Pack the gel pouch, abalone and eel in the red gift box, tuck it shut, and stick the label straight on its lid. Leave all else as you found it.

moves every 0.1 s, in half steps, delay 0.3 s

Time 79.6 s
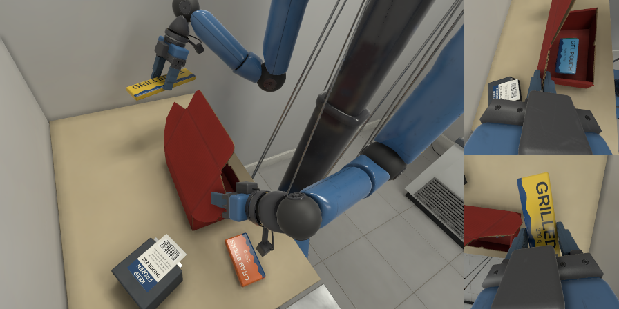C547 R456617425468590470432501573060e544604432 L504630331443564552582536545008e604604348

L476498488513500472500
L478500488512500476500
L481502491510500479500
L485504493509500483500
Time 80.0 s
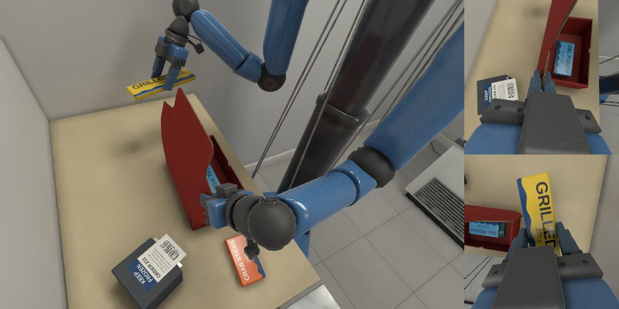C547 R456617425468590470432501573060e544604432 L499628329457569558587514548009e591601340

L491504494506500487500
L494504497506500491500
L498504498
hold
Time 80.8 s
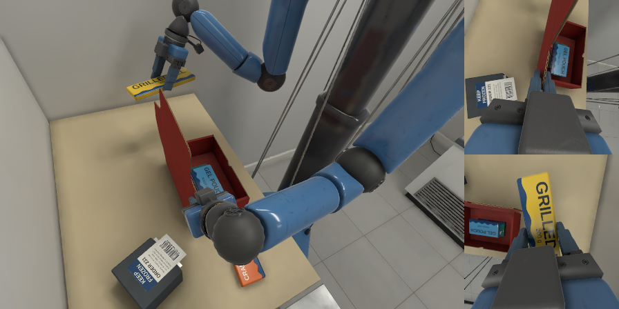C547 R456618425468590470432501573060e544604432 L494627327469570564588495548009e579595332

R490414427470488511500
R500408411466482510500
R509412402466476508500
R520418396467472504500
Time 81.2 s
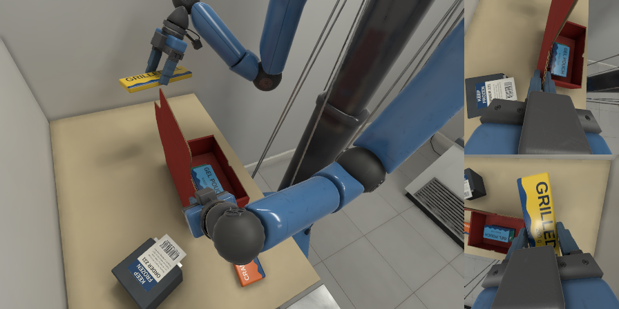C547 R454604415464581454428507569060e538604433 L494627327469570564588495548009e579595332

R529424393469470501500
R539434391474466499500
R552446391476464496500
R571468399481462491500
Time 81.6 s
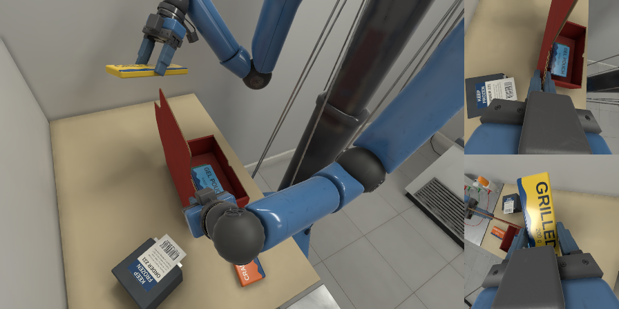C547 R457588395471568433417517553060e532604433 L494627327469570564588495548009e579595332

R589490412488458490500
R603518435498460489500
R611544461506466491500 L502504500
R611564483512472492500
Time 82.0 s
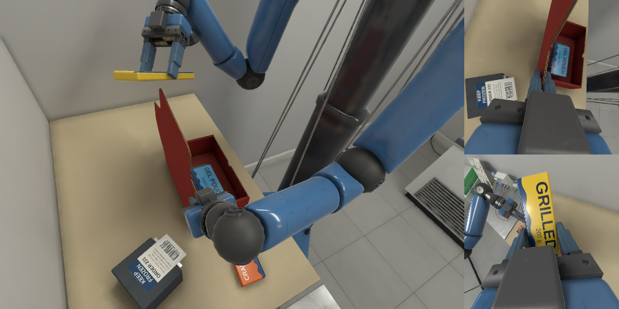C547 R472579371499557418406528521060e527603431 L494627326469570564588495548009e579595332

R604578498517474495500
R592590508520474500500
R577600512524472504500
R555610512524470512500
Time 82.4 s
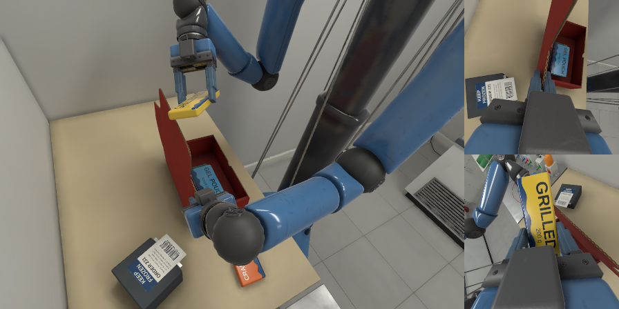C547 R496592366520563425406533503060e542604435 L494627327469570564588495548009e579595332

R530618511523468518500
R506622511521466522500
R486622510518466527500
R468616507513468531500
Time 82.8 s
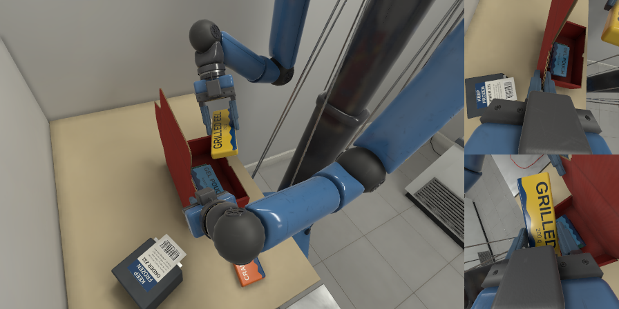C547 R508613368528575440404527488060e551603441 L494627327469570564588495548009e579595332

R459604505509470530500
R463578504506476525500
R471550501503484519500
R484522499
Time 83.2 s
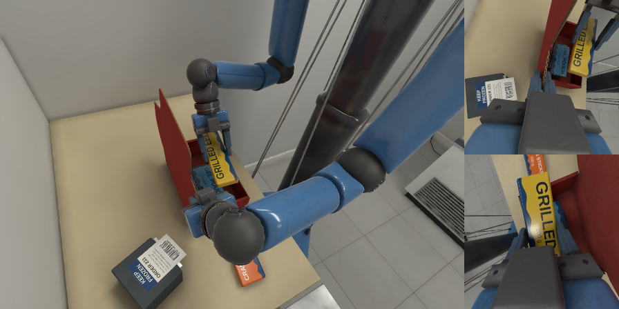C547 R503642370524588458407508464060e551603443 L494627327469570564588495548008e579595332

R494504499
hold
hold
hold
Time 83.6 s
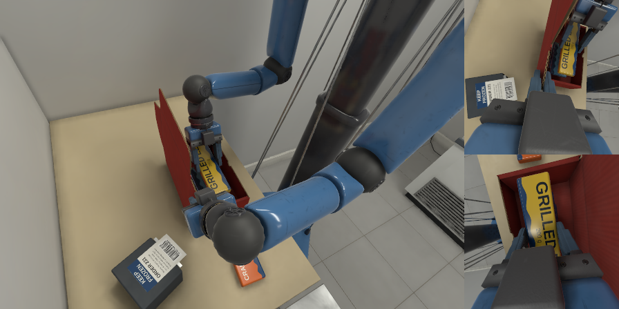C547 R499650370519590461410501457060e550603442 L494627327469570564588495548008e579595332

R498518498
R498540498
R496548497
R496546497
R498538500
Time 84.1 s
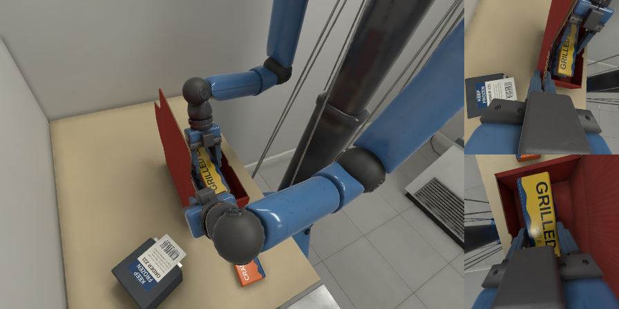C547 R499653370520590461410501457060e550603442 L494627327469570564588495548008e579595332

R500528500500500502514
R500514500
hold
hold
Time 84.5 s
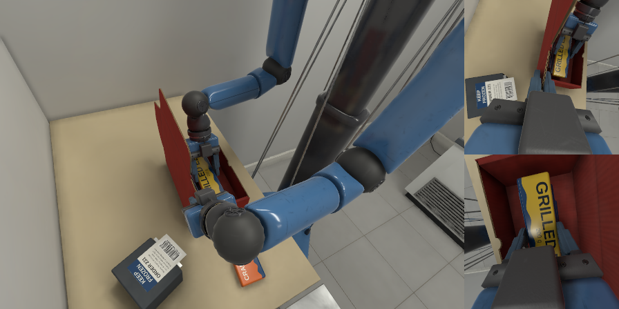C547 R498662369519590461410501457060e549603442 L494627327469570564588495548008e579595332

hold
hold
R500482498 L494504497503500492500
R500462500500502500466 L485506491509500483500
R500442500500510502500 L474508487515500472500
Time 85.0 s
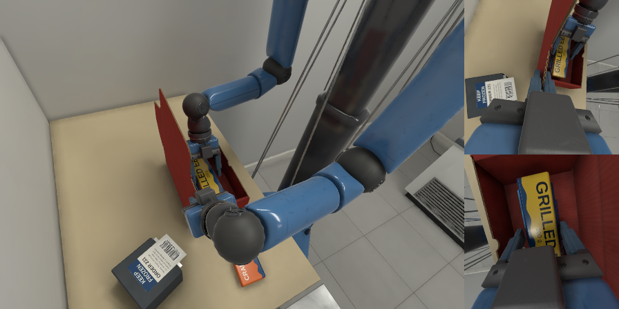C547 R498663369519590461410500457074e549603442 L494627327469570564588495548008e579595332

R502434500500522502500 L470510485516500466500
R504454503499538504500 L474510487513500470500
R504478503501552506500 L483508491510500477500
R496484499500556500500 L492506497506500489500
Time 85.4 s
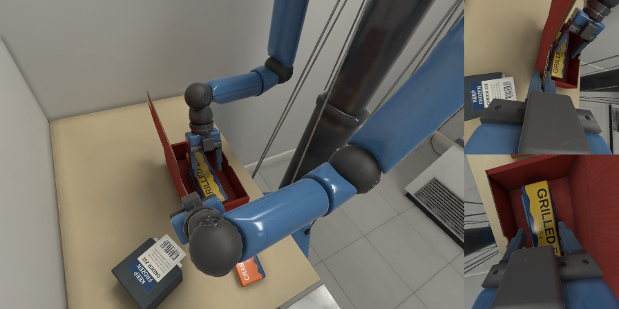C547 R499653369515590459407499462060e551603443 L490628325479569570586479547009e571590328

R487482496499552496500
R487484496497540495500
R492488497499526496500
R496494497500514498500
